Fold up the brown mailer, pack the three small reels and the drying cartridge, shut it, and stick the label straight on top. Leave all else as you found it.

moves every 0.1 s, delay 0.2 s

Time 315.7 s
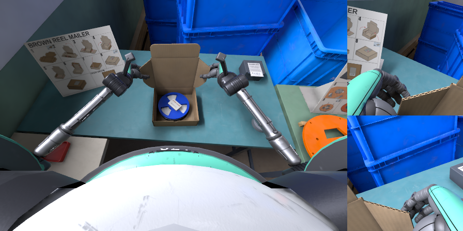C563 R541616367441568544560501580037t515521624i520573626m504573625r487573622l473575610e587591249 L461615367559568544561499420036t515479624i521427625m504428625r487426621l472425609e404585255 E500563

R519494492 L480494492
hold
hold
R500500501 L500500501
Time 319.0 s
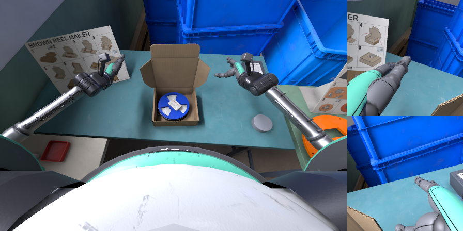C563 R553612362436568536550501587092t518540625i526643598m504650604r483645597l462624584e606578245 L449612363564567536550498414029t561399575i526360601m504350605r482359601l461382590e388571251 E500563

R491488498501495489500 L505498504498498493500i500498497m500499499r500498498
R482478496503491479500t497500500i500499500e504493515 L509497509497495487500i500499499m500501500
R477473495503489474500t495499500e503492521 L511497511496493484500
R477473495503489473500t495497501i499500500e500493524 L512497511495493483500
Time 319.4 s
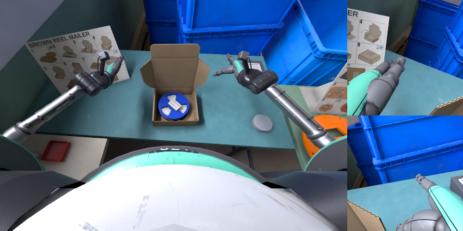C563 R550609362442574534545495589096t516538625i527646594m504654602r483645597l462624584e606577247 L451611364568563536552493415030t555396574i527357597m504346602r482355597l460377585e388571251 E500563

R476473495503489473500i500503496m500500499 L512496511495493483500m500499499
R476474495503489473500t500497501 L512496511495493483500
R477475494503489474500t504496501i501502498m500500499 L512496511496492484500
R476476495502489475500t504495500 L513497511496492484500
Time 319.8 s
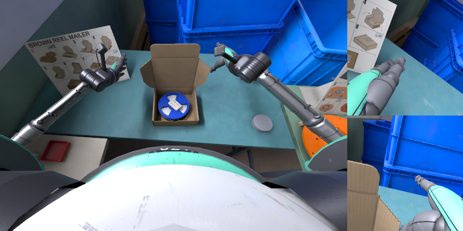C563 R541598360470591531525476594096t511536627i526644596m504653602r483645597l462623585e606574256 L457609369578548540556473422030t555396574i527356597m504347602r482355597l460377585e393576254 E500563

R469481500501491480500t502495501 L513497510495493483500
R461488506500494487500t500497500i500499501 L512497510496494484500
R454495511499497493500i500498502 L507498507498496491500
R450499515m500500501e456505531 L502499502499498497500
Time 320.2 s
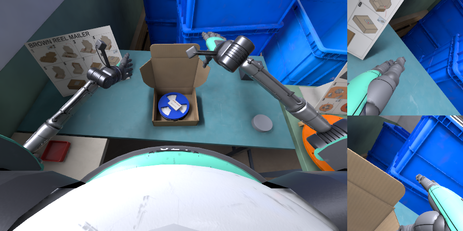C563 R532590359495595530504470595096t515531627i527646595m504653601r483645597l462623585e599574269 L461607373583532545556457429030t555396574i527356597m504346602r482355597l460377585e400582256 E500563

R451501518499500500500e457502528
R457503519e461499523
R474509522t501501500 L500500500
R492514524499500501500
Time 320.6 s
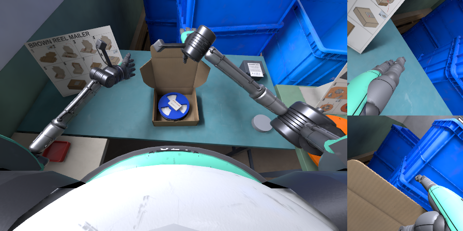C563 R510589366501596528499472596096t514529627i527644597m504654602r483645597l462623585e581576283 L464607375584526548554450432030t555396574i527356597m504346602r482355597l460377585e403584256 E500563

R501518518495500501500 L501500500
R502518510492500501500
R501516504
R500513500502500501500
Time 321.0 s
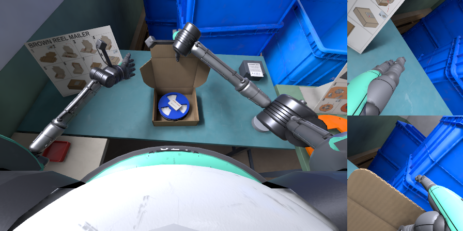C563 R505594373501597524499476597096t515530627i527644597m504654602r483645597l462623585e572575288 L464607375584526548554450432030t555396574i527356597m504346602r482355597l460377585e403584257 E500563

R501510497510500500500
R501506496516500500500
R501507496519500501500t496496500
R501509496519500501500
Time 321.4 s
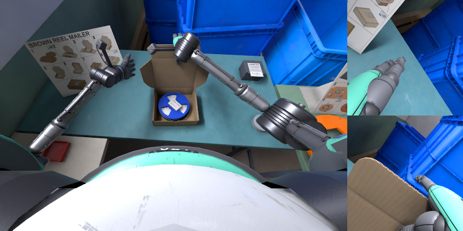C563 R506600374500596529499471596096t515529627i527644597m504653602r483645597l462623585e573577286 L464607375584526548554450432030t555396574i527356597m504346602r482355597l460377585e403584257 E500563

R501511497519500501500t497498500e509510483
R501514497519501501500e507510483
R500519495517500500500
R498523491514500500500
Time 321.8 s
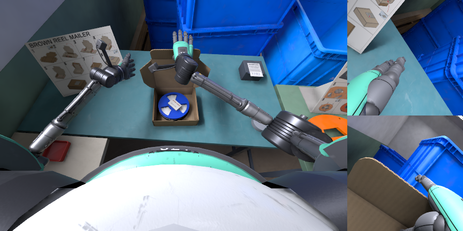C563 R505600374500583555500445583096t512524627i527644597m504653602r483645597l462623585e576582280 L463607375584526548554450432030t555396574i527356597m504346602r482355597l460377585e403584257 E500563

R495525485511500501500
R492524481509500501500
R493525487510500500500
R496525496514500500500t500499500
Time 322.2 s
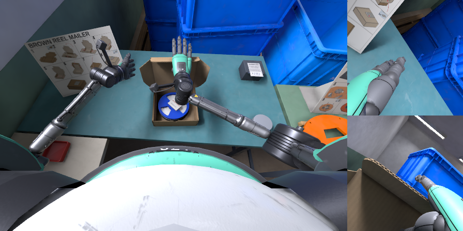C563 R504607368500572570500430572096t512525627i527644597m504653602r483645597l462623585e577586272 L463607375584526548554450432030t555396574i527356597m504346602r482355597l460377585e403584257 E500563

R498524505517500501500
R498520510517500501500
R499512508511500500500
hold
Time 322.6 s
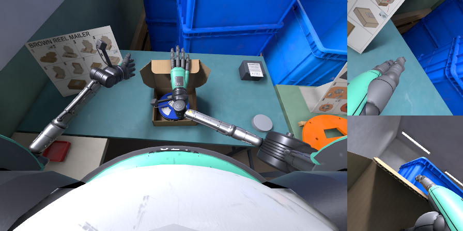C563 R503615368500556583500417556096t512525627i527644597m504653602r483645597l462623585e573589269 L463607375584526548554450432030t555396574i527356597m504346602r482355597l460377585e403584257 E500563

Rl500499502
R500502500l500498503
Rl500497504
hold
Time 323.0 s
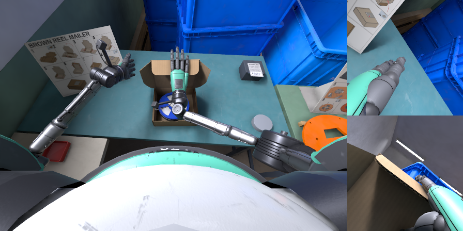C563 R503617370500550587499413550096t512525627i527644597m504653602r483645597l461625583e571590270 L464607375584526548554450432030t555396574i527356597m504346602r482355597l460377585e403584257 E500563

Rl501498502
Rl501500500 L499501502
Rl501501498
Rl501500499
hold
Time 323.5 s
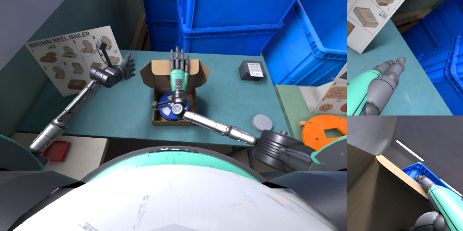C563 R503617370500550587499413550096t512525627i527644597m504653602r483645597l461624584e571590270 L463607375584526548554450432030t555396574i527356597m504346602r482355597l460377585e403584257 E500563

Rl500498502
Rl500498504
R501495496496500500500l500496505e507499500
R501483488489500500500l500496505e516498495
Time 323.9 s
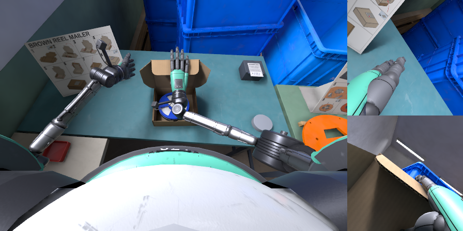C563 R503617370500550587499413550096t512525627i527644597m504653602r483645597l462624584e571590270 L463607375584526548554450432030t555396574i527356597m504346602r482355597l460377585e403584257 E500563

R504474482485500500500l500496504
R507471479484500500500l500502498
R516477478487500500500l500503496
R515488486
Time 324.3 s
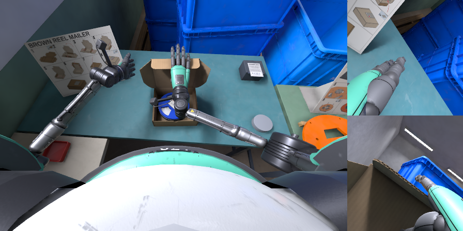C563 R503610363500564577500423564096t512524627i527644597m504653602r483645597l462620589e576589267 L463607375584526548554450432030t555396574i527356597m504346602r482355597l460377585e403584257 E500563

R507496496
R501499501500500500500
hold
R500500500
